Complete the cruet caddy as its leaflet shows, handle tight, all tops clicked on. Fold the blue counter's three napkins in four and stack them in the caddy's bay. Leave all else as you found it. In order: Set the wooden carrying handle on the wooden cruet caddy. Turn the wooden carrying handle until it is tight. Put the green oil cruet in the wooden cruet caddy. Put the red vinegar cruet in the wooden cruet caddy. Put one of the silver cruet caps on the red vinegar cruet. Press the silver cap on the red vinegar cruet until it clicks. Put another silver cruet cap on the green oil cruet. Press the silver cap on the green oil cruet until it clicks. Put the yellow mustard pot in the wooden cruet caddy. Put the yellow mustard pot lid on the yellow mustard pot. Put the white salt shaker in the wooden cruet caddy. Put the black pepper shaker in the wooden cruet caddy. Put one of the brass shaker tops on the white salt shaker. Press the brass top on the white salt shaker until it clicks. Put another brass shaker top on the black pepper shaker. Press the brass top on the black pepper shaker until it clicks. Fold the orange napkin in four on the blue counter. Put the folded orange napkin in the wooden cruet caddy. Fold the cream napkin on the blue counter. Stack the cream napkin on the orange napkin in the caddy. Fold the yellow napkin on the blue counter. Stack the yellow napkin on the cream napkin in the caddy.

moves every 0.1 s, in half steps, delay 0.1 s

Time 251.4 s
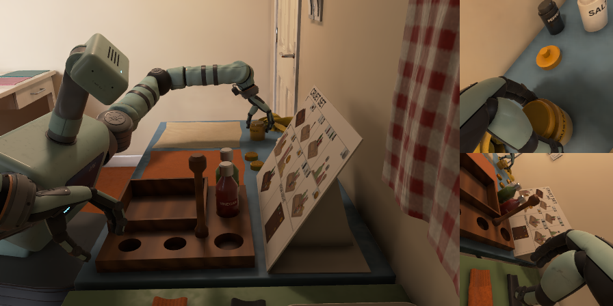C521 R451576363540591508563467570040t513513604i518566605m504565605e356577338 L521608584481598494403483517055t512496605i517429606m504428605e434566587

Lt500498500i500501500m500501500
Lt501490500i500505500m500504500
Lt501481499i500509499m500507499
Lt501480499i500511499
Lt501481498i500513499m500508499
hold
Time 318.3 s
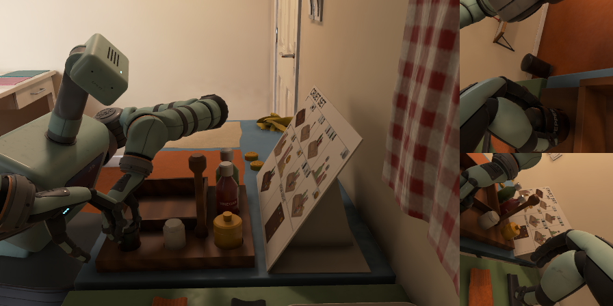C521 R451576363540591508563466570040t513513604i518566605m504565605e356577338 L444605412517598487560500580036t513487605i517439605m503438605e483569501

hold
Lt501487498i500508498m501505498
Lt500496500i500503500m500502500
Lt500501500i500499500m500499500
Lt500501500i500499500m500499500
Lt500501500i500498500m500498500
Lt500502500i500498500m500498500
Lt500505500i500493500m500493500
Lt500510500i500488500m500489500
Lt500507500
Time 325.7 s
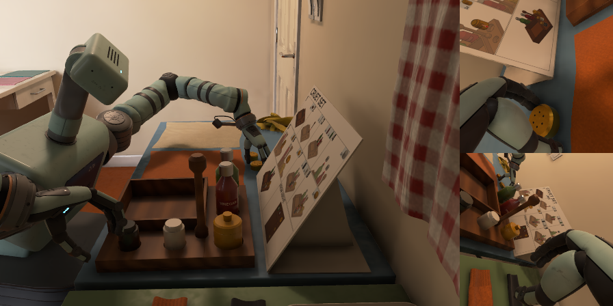C521 R451576363540591508563467570040t513513604i518566605m504565605e356577338 L515615518504600504434500575056t513495605i517426606m503427605e444569583

Lt500496500i500504500m500505500
Lt500496500i500504500m500505500
Li500505500m500505500
Lt500496500i500504500m500505500
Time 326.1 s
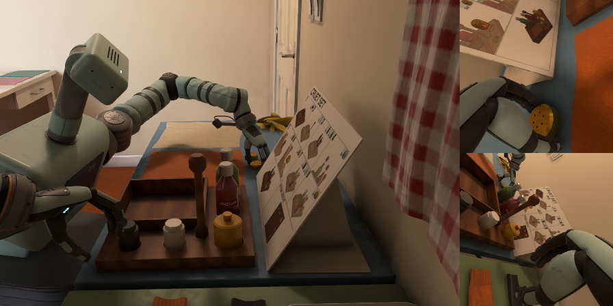C521 R451576363540591508563467570040t513513604i518566605m504565605e356577338 L515615518504600504434500575046t513491605i517431606m503433605e444569583

Lt500496500i500505500m500505500
Lt500496500i500505500m500505500
Lt500501500i500505500m500501500
Lt500499500i500501500m500501500
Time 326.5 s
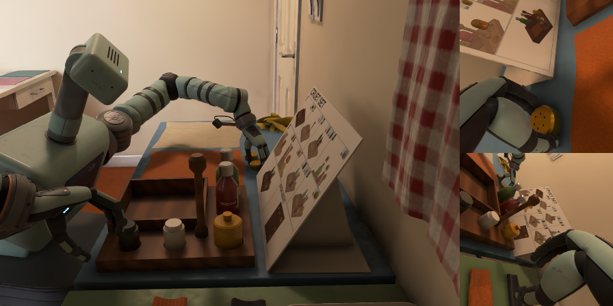C521 R451576363540591508563467570040t513513604i518566605m504565605e356577338 L515615518504600504434500575039t513489605i517437606m503438606e444569583

Lt500493499i500503499m500502499
Lt500487498i500506499m500504499
Lt501484497i500508498m500505498
Lt501486498
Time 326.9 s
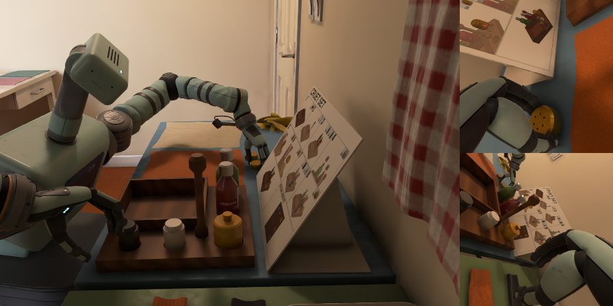C521 R451576363540591508563467570040t513513604i518566605m504565605e356577338 L515616518504600504434500575036t513486604i517437605m503438605e444569583

Lt501486498i500510498m500507498
hold
hold
L497486500
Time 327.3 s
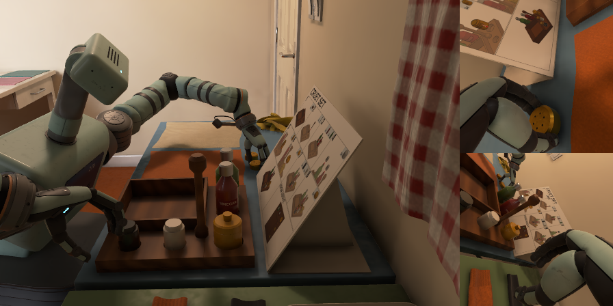C521 R451576363540591508563467570040t513513604i518566605m504565605e356577338 L515615518504600504434500575036t513487604i518438605m503439605e444569583

L494472500
L489454500
L482442499500502500500
L466436489500508500500
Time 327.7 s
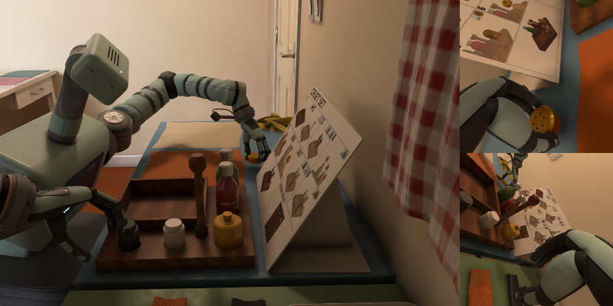C521 R451576363540591508563467570040t513513604i518566605m504565605e356577338 L513607518504600504435500576036t513487604i518438605m503439605e443567584

L452436478500514500500
L439448471500520500500
L429462461499524501500
L429470453499526501500
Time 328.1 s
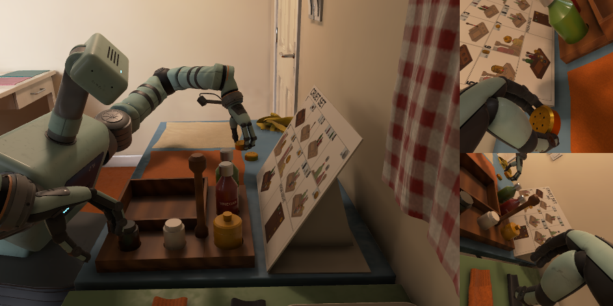C521 R451576363540591508563467570040t513513604i518566605m504565605e356577338 L500596512505600503446500584036t513487604i518438605m503439605e439564584

L433476446499526501500
L437484439499526501500
L441488431500526500500
L447492426499524501500
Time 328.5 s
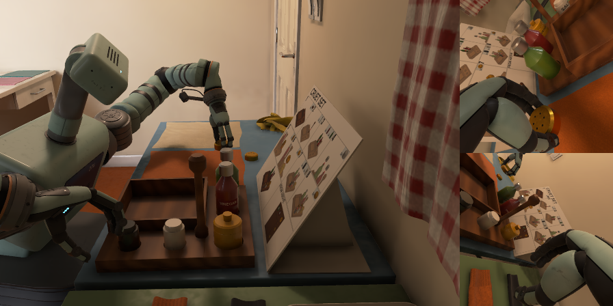C521 R451576363540591508563467570040t513513604i518566605m504565605e356577338 L487592498506600502464500593036t513487604i518438605m503439605e444564582

L451494424499522501500e559502465
L452496423499522501500e563498455
L455496423499520501500e564496448
L461496420500516500500
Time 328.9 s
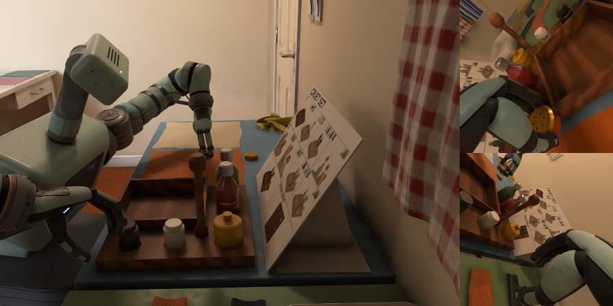C521 R451576363540591508563467570040t513513604i518566605m504565605e356577338 L477592481505600502479499598036t513487604i518438605m503439605e457564573

L465496418499512499500
L468496418497508500500
L472496417
L476496415
